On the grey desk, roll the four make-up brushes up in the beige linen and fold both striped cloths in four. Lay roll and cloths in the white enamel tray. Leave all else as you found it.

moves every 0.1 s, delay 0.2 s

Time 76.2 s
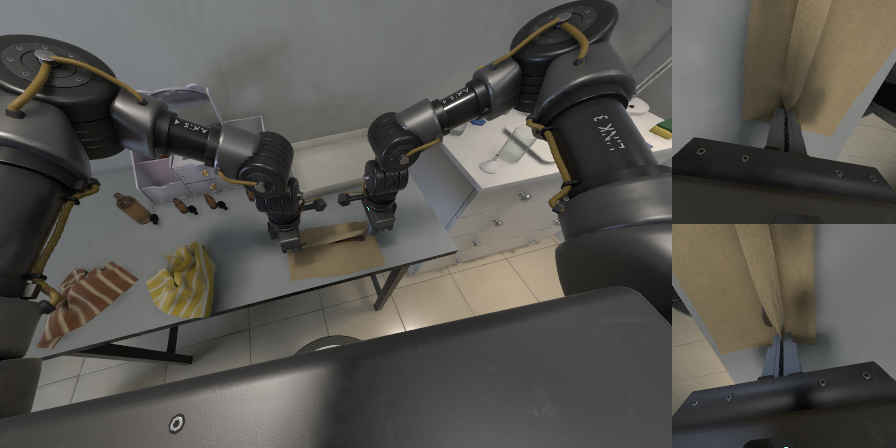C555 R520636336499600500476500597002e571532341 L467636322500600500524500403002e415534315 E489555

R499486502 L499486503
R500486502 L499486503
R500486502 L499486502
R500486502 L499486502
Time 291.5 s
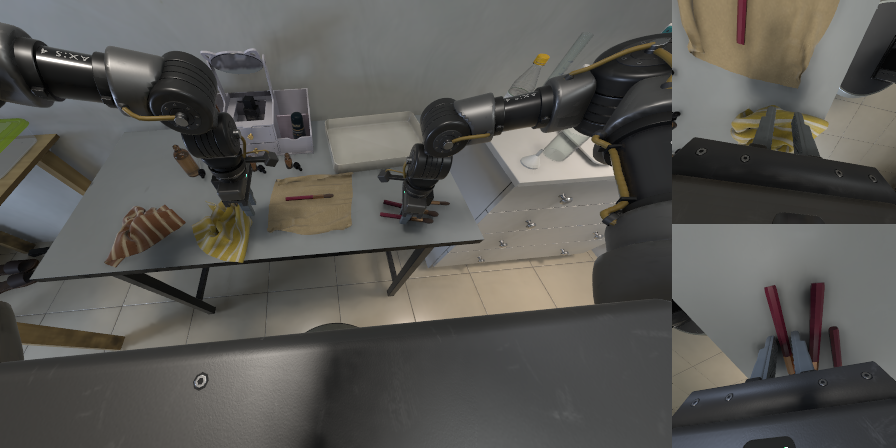C558 R544638341500600500516500599016e596541329 L440617333500600501510501401024e389523312 E495558

hold
hold
hold
R500500500500500500494
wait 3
R499491499
R499483499
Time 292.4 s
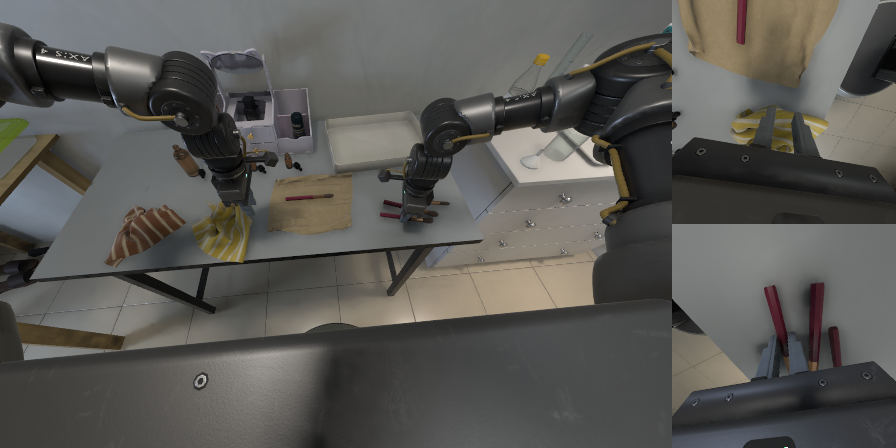C558 R544638341500600500516500599013e596541330 L440617334500600501510501401024e389523312 E495558

R498480500
R497483500
R490486501500498500500
R482487502499496500500
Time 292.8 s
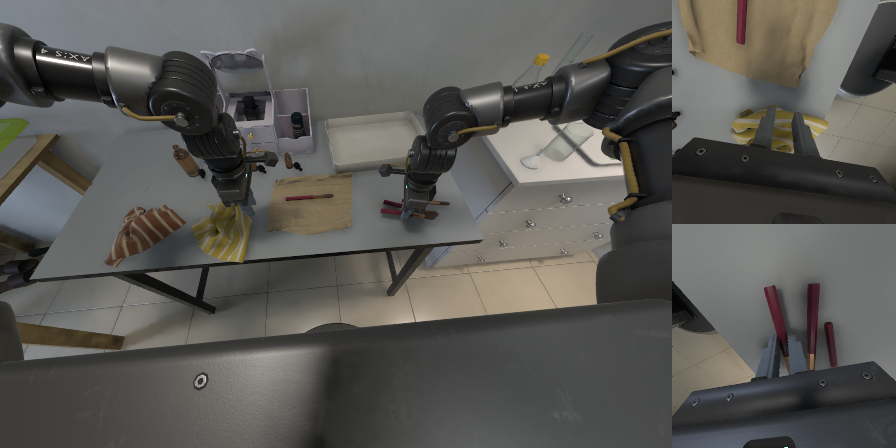C558 R544632341500600500516500599013e597537329 L440617334500600501510501401024e389523312 E495558

R470489505500496500500
R460489507500496500500e461491512
R451490509500495500500e453490512
R447491510500495500500
